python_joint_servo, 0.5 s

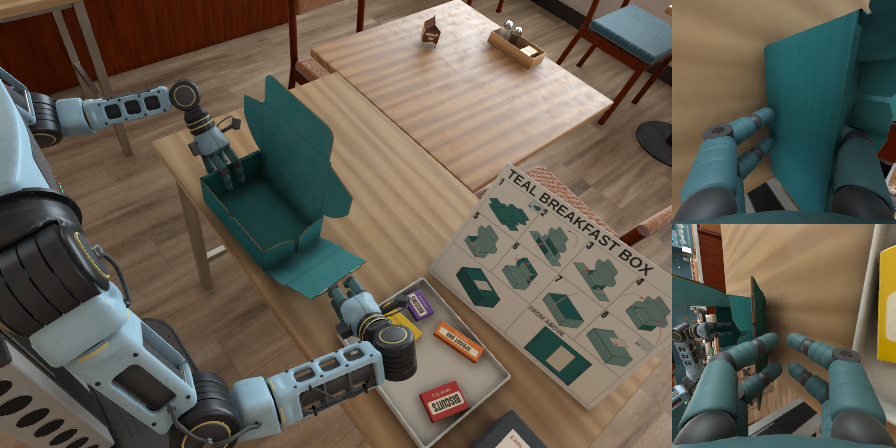R joints 10 33 6 75 85 -89 81, 478 -299 68, 21 79 -58, 3 -60 -80, 8, tips 19 -13 129, 19 11 128, -19 11 128, -19 -10 128. L joints 11 22 -18 94 58 -79 111, 461 112 30, 11 -61 -79, 2 -79 61, 26, tips 19 24 130, 19 -18 131, -19 -19 131, -19 26 130. Torso joints 731. Base. Camera 122 -582 899, 44 41 -80, 78 -61 11
right.servo_j([0.174, 0.572, 0.110, 1.304, 1.490, -1.545, 1.407])
right.gripper.move(0.008)
right.move_thumb(0.019, -0.013, 0.129)
right.move_index(0.019, 0.011, 0.128)
right.move_middle(-0.019, 0.011, 0.128)
right.move_ring(-0.019, -0.010, 0.128)
left.servo_j([0.183, 0.387, -0.315, 1.643, 1.011, -1.375, 1.929])
left.gripper.move(0.026)
left.move_thumb(0.019, 0.024, 0.130)
left.move_index(0.019, -0.018, 0.131)
left.move_middle(-0.019, -0.019, 0.131)
left.move_ring(-0.019, 0.026, 0.130)
torso.move(0.731)
base.move(0.000, 0.000, 0.000)

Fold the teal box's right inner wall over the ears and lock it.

right.servo_j([0.187, 0.553, 0.107, 1.315, 1.524, -1.577, 1.442])
right.gripper.move(0.017)
right.move_thumb(0.019, -0.017, 0.131)
right.move_index(0.019, 0.017, 0.131)
right.move_middle(-0.019, 0.017, 0.131)
right.move_ring(-0.019, -0.018, 0.131)
left.servo_j([0.181, 0.387, -0.315, 1.641, 1.010, -1.371, 1.924])
left.gripper.move(0.025)
left.move_thumb(0.019, 0.023, 0.129)
left.move_middle(-0.019, -0.020, 0.132)
left.move_ring(-0.019, 0.023, 0.130)
